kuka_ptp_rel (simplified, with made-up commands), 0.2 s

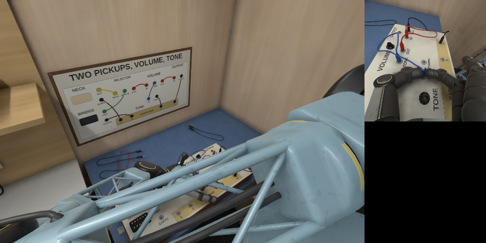R joints -58 94 -45 119 -141 -37 7, 391 -134 65, -37 -75 -54, -92 36 14, 2, tips 0 -15 159, 30 96 176, 0 10 160, -30 97 175. Torso joints 778. Base. Camera 182 341 724, 44 -68 -59, -84 -55 2

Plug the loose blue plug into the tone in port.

PTP_REL {A1 -0.11, A2 -0.28, A3 -0.14, A4 0.33, A5 -0.05, A6 0.01, A7 -0.14}
GRIP(8.9)
SET_thumb({thumb_x 0.0, thumb_y -20.1, thumb_z 9.1})
SET_index({index_x 0.0, index_y 16.3, index_z -9.8})
SET_middle({middle_x 0.0, middle_y 28.9, middle_z 14.1})
SET_ring({ring_x 0.0, ring_y 15.7, ring_z -9.3})
